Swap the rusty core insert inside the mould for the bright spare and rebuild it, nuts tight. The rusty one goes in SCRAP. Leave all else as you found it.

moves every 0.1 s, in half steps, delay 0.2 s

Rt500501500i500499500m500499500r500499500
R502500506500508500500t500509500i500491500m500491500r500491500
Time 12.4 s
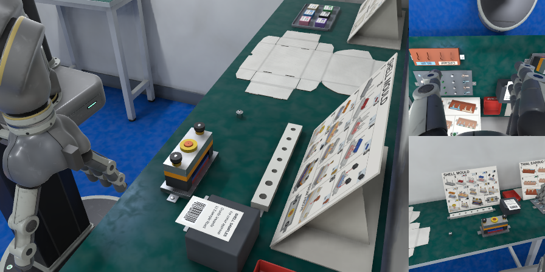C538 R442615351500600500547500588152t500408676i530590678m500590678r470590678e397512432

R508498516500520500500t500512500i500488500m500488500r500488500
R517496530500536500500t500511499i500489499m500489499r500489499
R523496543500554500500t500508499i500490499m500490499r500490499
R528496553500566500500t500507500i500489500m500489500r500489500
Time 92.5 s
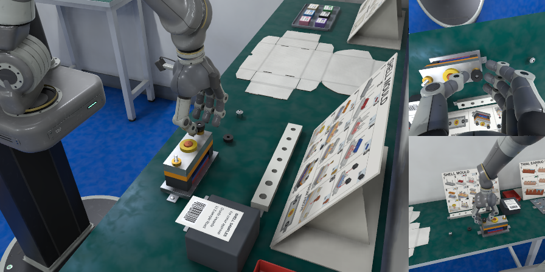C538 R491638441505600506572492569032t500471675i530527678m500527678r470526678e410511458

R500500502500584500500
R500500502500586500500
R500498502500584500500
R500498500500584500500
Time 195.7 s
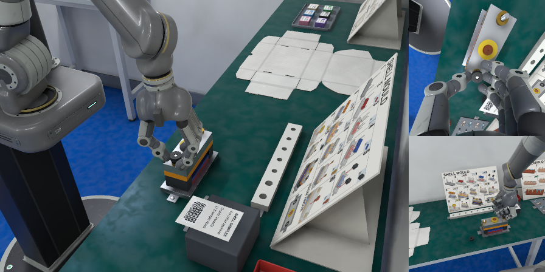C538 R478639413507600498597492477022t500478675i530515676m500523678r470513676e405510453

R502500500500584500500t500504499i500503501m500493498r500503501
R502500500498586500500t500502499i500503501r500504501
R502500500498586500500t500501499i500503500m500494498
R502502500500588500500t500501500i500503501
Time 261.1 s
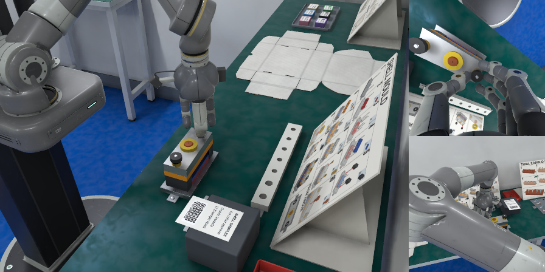C538 R491639441500600508491492599031t500474676i530512674m500528679r470510674e441550517

Rt500497500m500498500
Ri500505501r500505501
R500490500t500493500i500510501m500506500r500511501
R500468498498496500500t500485500i500518501m500515500r500518501e496506508
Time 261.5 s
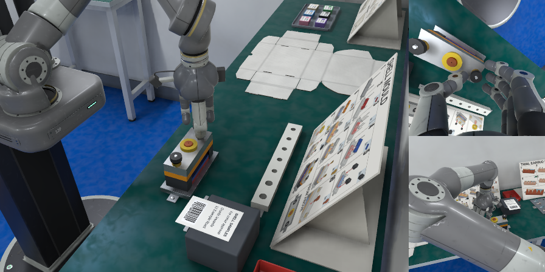C538 R491639441500600508491492599038t500468676i530526677m500530678r470526677e440550518

R500450500496476500500t500478500i500524500m500522500r500524501e486492504
R500442502496440500500t500474500i500527500m500526500r500526500e465450483
R500436498498412500500t500472500i500527500m500527500r500527500
R496434496498402498500t500471500i500526500m500527500r500527500
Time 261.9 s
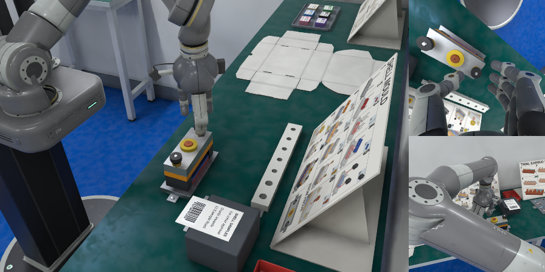C538 R491631441499600506477494597071t500452676i530547678m500547678r470547679e436545517

R492436494498398498500t500470499i500527499m500521500r500527499
R484440488498398498500t500476499i500521499m500522499r500521499
R477444481498398498500i500514499r500513499e420420424
R471448475498398498500e411424413
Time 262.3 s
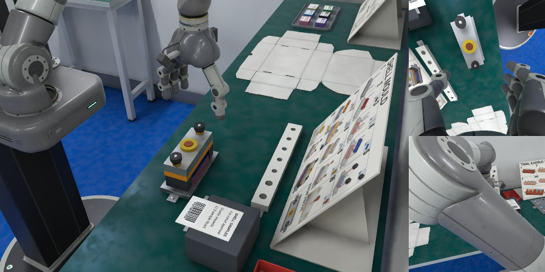C538 R490617440497600503416496554138t500418676i530581679m500579679r470581679e421527505

R467452473500402496500
R467458473500410498500
R469462475500418498500
R475468481502430500500e465486475
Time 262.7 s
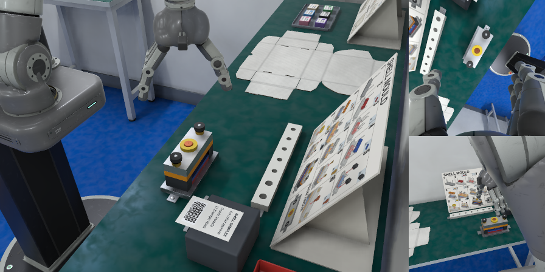C538 R483606434499600500402499480152t500408676i530591678m500591678r470590678e402512486

R480474485502444500500e492502512
R488486490500468500500e503506518
R494496498500490502500
hold
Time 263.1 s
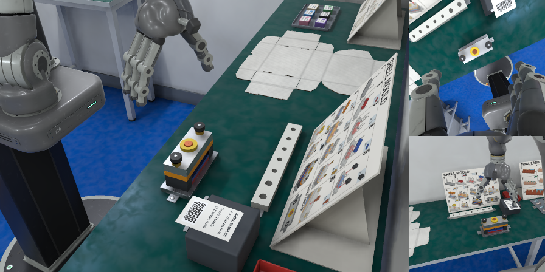C538 R478599430501600500423501436152t500407675i530591678m500591678r470590678e397511485

hold
R500500500500500500500
hold
hold
